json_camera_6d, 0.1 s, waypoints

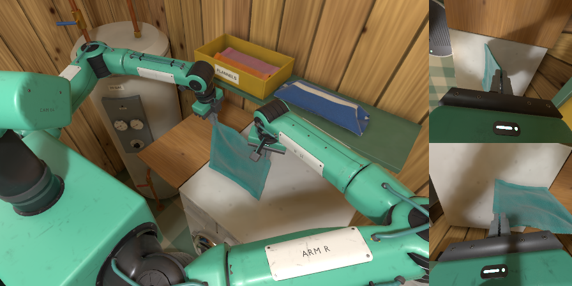R 167 40 799, 10 52 85, -93 -25 26, 3. L -2 -82 904, 19 57 80, 63 -70 34, 3. Base. Camera 899, -3 -66 -75
{"right": {"position": [0.167, 0.040, 0.799], "rotation": [-0.347, 0.819, -0.457, -0.932, -0.250, 0.262], "gripper": 0.003}, "left": {"position": [-0.002, -0.082, 0.904], "rotation": [-0.753, -0.438, 0.492, 0.630, -0.697, 0.343], "gripper": 0.003}, "base": [0.000, 0.000, 0.000]}

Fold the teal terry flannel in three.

{"right": {"position": [0.186, 0.013, 0.802], "rotation": [-0.332, 0.841, -0.428, -0.934, -0.230, 0.272], "gripper": 0.000}, "left": {"position": [0.017, -0.109, 0.907], "rotation": [-0.751, -0.445, 0.488, 0.640, -0.673, 0.371], "gripper": 0.005}, "base": [0.000, 0.000, 0.000]}
